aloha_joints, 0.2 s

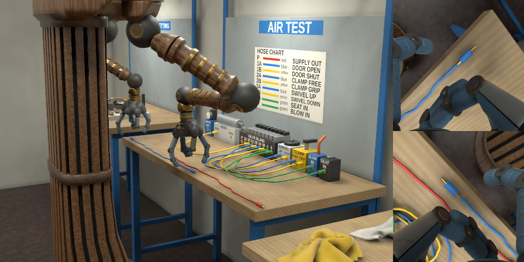R joints 45 61 -126 135 47 -98 9, 333 -124 47, 0 -18 -98, -2 98 -18, 0, tips 0 35 114, 64 0 179, 0 -8 139, -65 0 179. L joints 101 89 -132 129 50 -65 -48, 326 557 54, 1 18 -98, -1 98 18, 0, tips 0 -35 114, 64 0 179, 0 7 139, -64 0 179. Torso joints 464. Base. Camera -643 -2087 628, 45 87 -20, 89 -46 0
[1.762, 1.546, -2.311, 2.248, 0.869, -1.140, -0.838, 0.00, 0.000, -0.035, 0.114, 0.064, 0.000, 0.179, 0.000, 0.007, 0.139, -0.064, 0.000, 0.179, 0.786, 1.071, -2.197, 2.354, 0.822, -1.716, 0.158, 0.00, 0.000, 0.035, 0.114, 0.064, 0.000, 0.179, 0.000, -0.008, 0.139, -0.065, 0.000, 0.179, 0.464, 0.000, 0.000, 0.000]

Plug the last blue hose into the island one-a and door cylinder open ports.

[1.750, 1.530, -2.325, 2.226, 0.857, -1.139, -0.844, 0.00, 0.000, -0.034, 0.118, 0.064, 0.000, 0.179, 0.000, 0.009, 0.136, -0.064, 0.000, 0.179, 0.791, 1.065, -2.216, 2.351, 0.797, -1.708, 0.170, 0.00, 0.000, 0.034, 0.117, 0.065, 0.000, 0.179, 0.000, -0.009, 0.136, -0.065, 0.000, 0.179, 0.464, 0.000, 0.000, 0.000]
